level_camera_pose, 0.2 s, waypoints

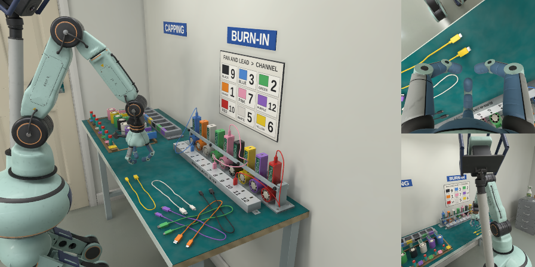R -267 602 1220, -7 99 12, 53 -6 85, 26, tips 0 -21 133, 18 10 133, -18 11 132. Base. Camera 683, 0 37 93, 100 1 0
R433650555493599512553494585026t500500500i500500500m500500500 B500500500

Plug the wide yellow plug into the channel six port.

R432659555493599513553493584026
